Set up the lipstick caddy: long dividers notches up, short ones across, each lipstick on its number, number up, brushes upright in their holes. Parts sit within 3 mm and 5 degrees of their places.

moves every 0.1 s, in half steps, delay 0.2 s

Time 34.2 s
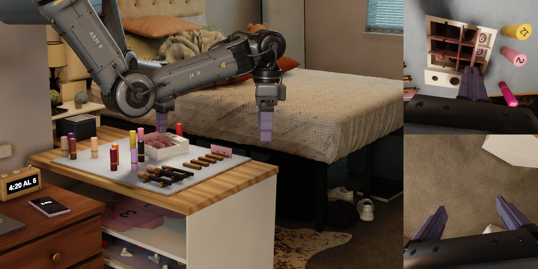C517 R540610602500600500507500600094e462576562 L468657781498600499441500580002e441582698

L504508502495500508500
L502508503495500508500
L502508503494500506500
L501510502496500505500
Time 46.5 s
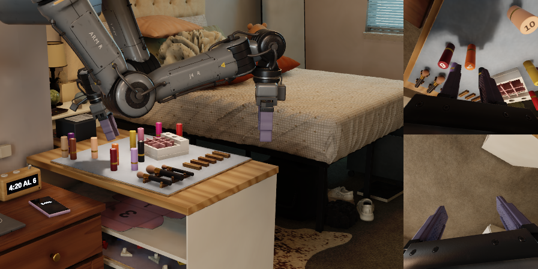C517 R540610602500600500507500600094e462576562 L429650739534594495517500599037e460582669

hold
L501514502
L501528502499500498500
L500536500
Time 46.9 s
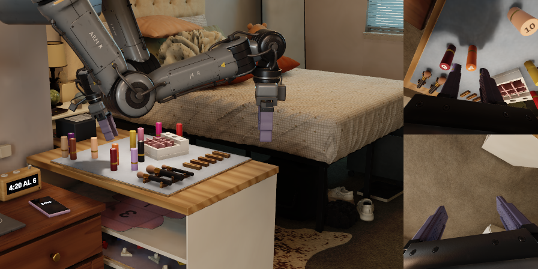C517 R540610602500600500507500600094e462576562 L429652739533594495516500599037e460582669

L500536500
L502532499
L500526500
L498514501
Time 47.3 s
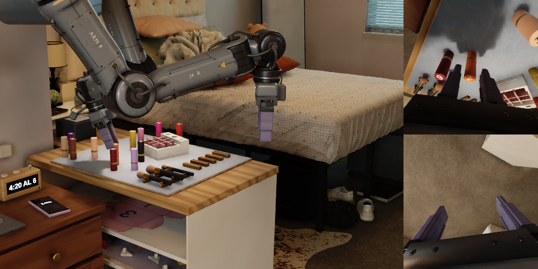C517 R540610602500600500507500600094e462576562 L429659739534594494517500599037e457584670

hold
hold
L502500499500500500477
hold
hold
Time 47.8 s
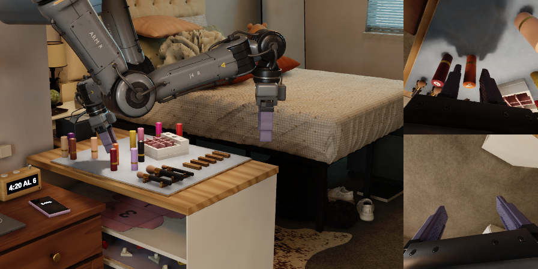C517 R540610602500600500507500600094e462576562 L429661739534594494516500599037e456584670

hold
hold
hold
L501492502
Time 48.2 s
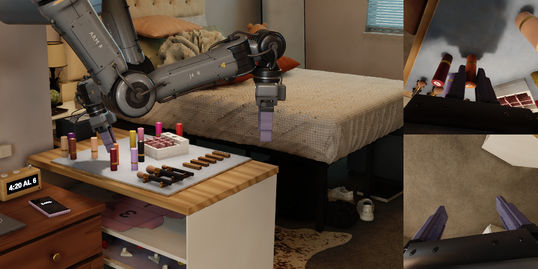C517 R540610602500600500507500600094e462576562 L429661739534594494516500599022e456584670

L501476502
L505454504
L511432507
L528420515
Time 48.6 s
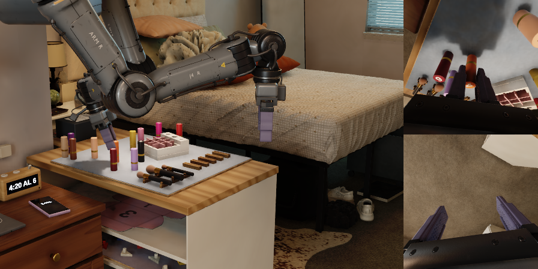C517 R540610602500600500507500600094e462576562 L430656740534594494516500599022e458583670

L549424528
L567440538
L581462546
L589482550500498500500
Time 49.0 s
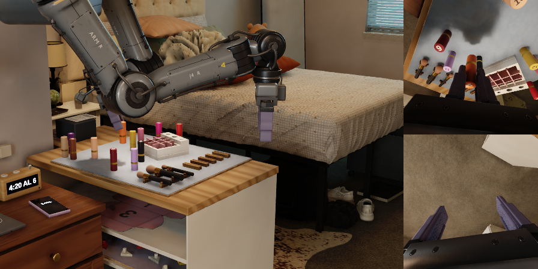C517 R540610602500600500507500600094e462576562 L440640745534594494516500599022e463581670

L591494554
L591500554
L592500553501498497500
L585508548
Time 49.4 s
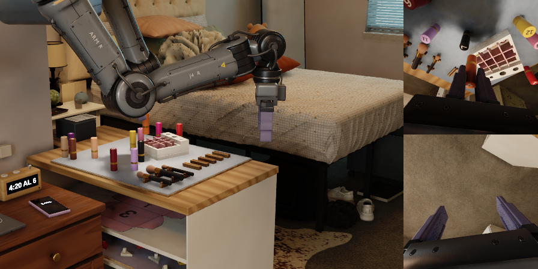C517 R540610602500600500507500600094e462576562 L460637757533594494516501599022e461582672

L573520541
L551530529
L528534518
L510528508
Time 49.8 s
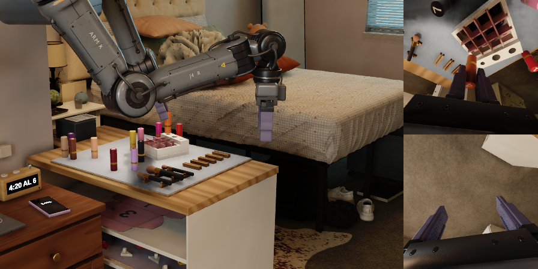C517 R540610602500600500507500600094e462576562 L475641765534594494515501599022e459582679

L501514502
hold
hold
hold
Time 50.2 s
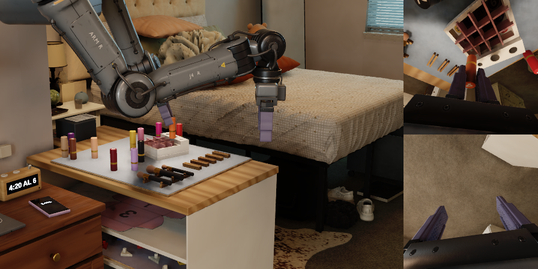C517 R540610602500600500507500600094e462576562 L477645766534594495515500599022e458582680

L500514500
L500528500
L497534499
L498534501
L500532500
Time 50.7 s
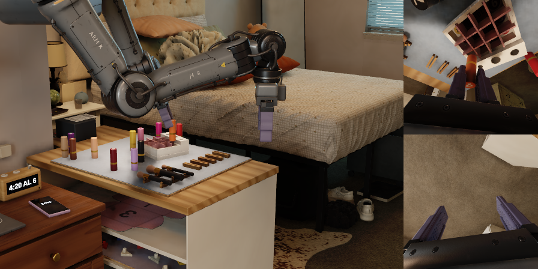C517 R540610602500600500507500600094e462576562 L477649766534594494515500599022e456583681

L500530500
L500522500
L500514500501500502510
L500508500501500502507
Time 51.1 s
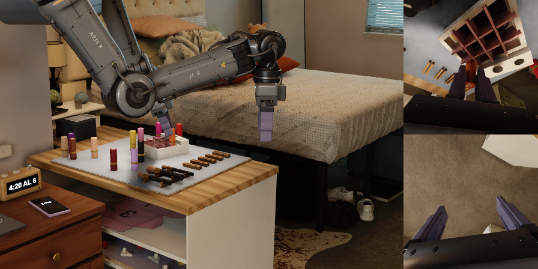C517 R540610602500600500507500600094e462576562 L477656766534594494515500599022e454583682

L500504500500500500500
L500500500
hold
hold
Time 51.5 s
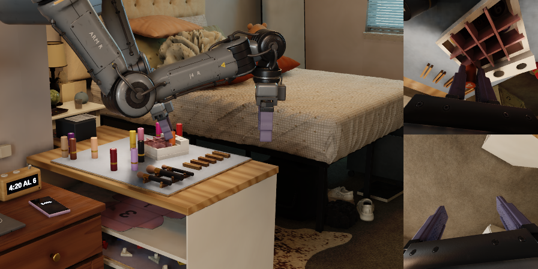C517 R540610602500600500507500600094e462576562 L477658766534594495515500599030e454583682

hold
hold
L500482500
L494464499500500500508
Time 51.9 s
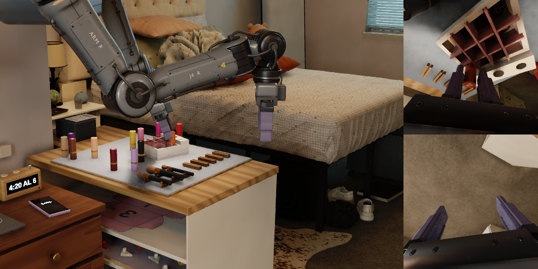C517 R540610602500600500507500600094e462576562 L477657766534594495515500599029e454583682

L472454497501502502500
L444458493502506506500
L413478489502508511500
L393496487503510512500
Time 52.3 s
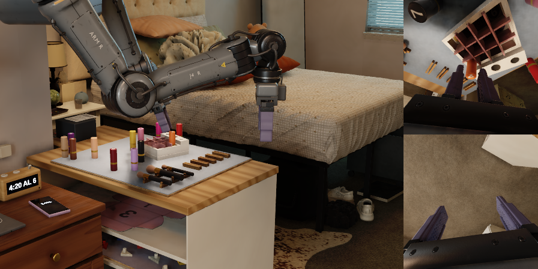C517 R540610602500600500507500600094e462576562 L470649765532595495517499599037e455584679

L385506487503510512500
L385506487503510512500
L385506487504510514500
L385506487504510514500
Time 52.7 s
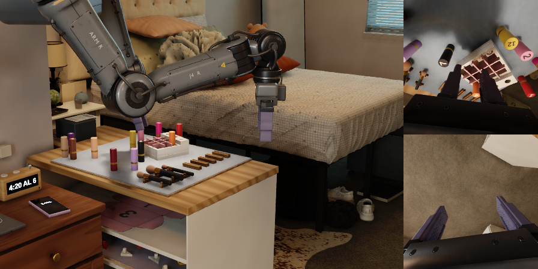C517 R540610602500600500507500600094e462576562 L446649763523597495524499597037e448586678

L383506487504512514500
L385506487503512512500
L385506487503510512500
L387504489504510514500
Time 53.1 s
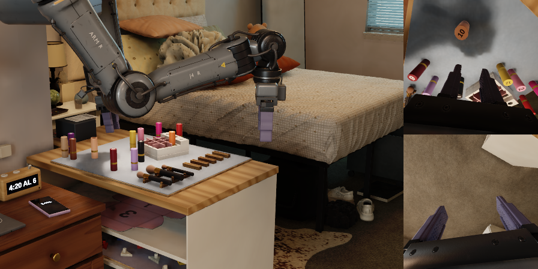C517 R540610602500600500507500600094e462576562 L420650760512599497533499594037e439587677

L393504487504510514500
L403506488503508512500
L426504492503506508500
L449502494502504506500
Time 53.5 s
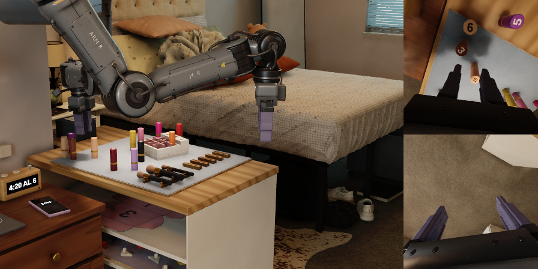C517 R540610602500600500507500600094e462576562 L397651757503600499539500592037e428588676

L476500499
L492500498
hold
hold
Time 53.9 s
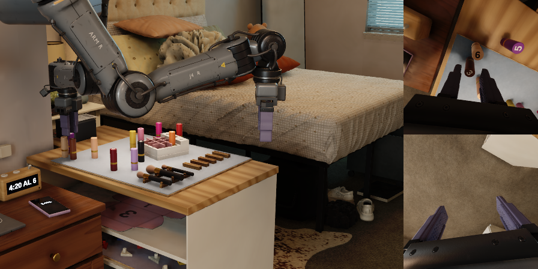C517 R540610602500600500507500600094e462576562 L390651757500600500541500591037e425588676

L502520499500502500500
L502538499
L499542498e486500492
L498534501
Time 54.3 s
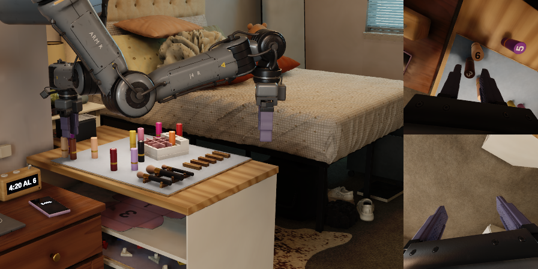C517 R540610602500600500507500600094e462576562 L390656756500600500542500591037e423587676

L503520501
hold
hold
L500498500500500500477
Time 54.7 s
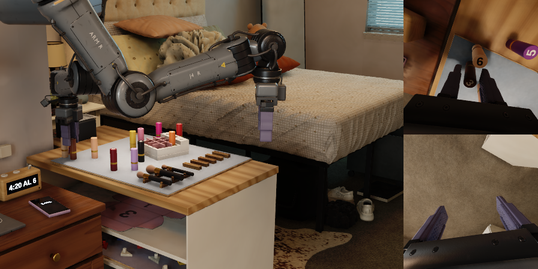C517 R540610602500600500507500600094e462576562 L390660756500600500542500591037e421587675

hold
hold
hold
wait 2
L500498500
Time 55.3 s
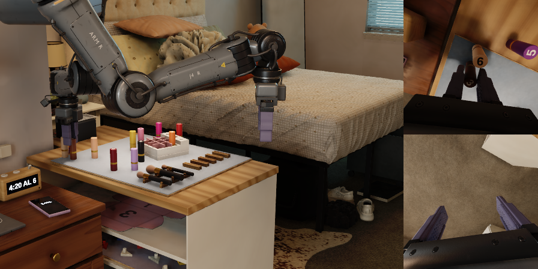C517 R540610602500600500507500600094e462576562 L390660756500600500542500591022e421587675

L501484502
L501466502
L509442504
L522424505
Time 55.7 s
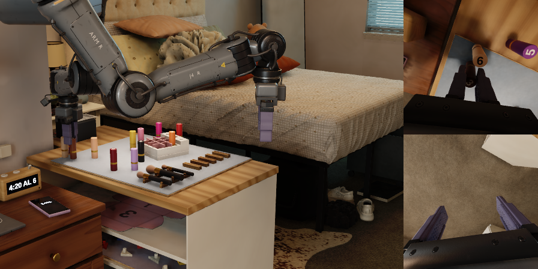C517 R540610602500600500507500600094e462576562 L390658756500600500542500591022e423588675

L546420509
L567430512500496500500
L586452517500492500500
L596474517498486501500
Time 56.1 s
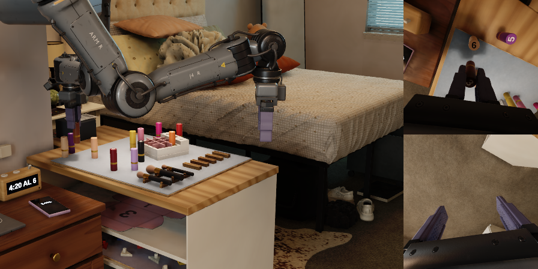C517 R540610602500600500507500600094e462576562 L397642758500600500541500591022e432588676

L602490519499486498500
L603498520501488497500
L605500521500490500500
L605500521500490500500
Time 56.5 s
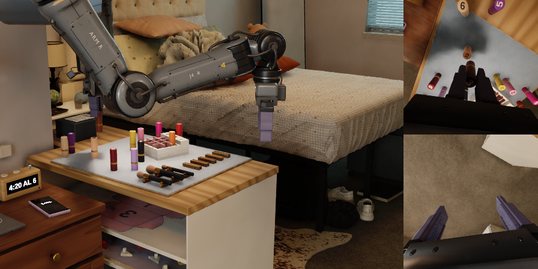C517 R540610602500600500507500600094e462576562 L419636762500600500533500595022e435588674

L605500521500490500500
L605502521499490498500
L603500520501490497500
L603500520502490499500
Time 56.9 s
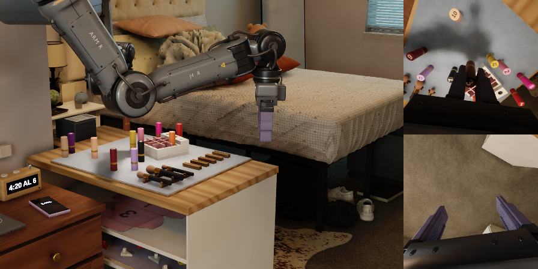C517 R540610602500600500507500600094e462576562 L442637766499600500525501597022e434587678

L597500519500492500500
L584498518500492500500
L565498513502494499500
L545500507501496497500
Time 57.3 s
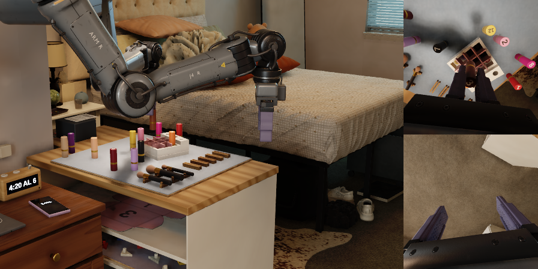C517 R540610602500600500507500600094e462576562 L464637771499600500518500598022e437586686

L523502502499498498500
L507500503
hold
hold
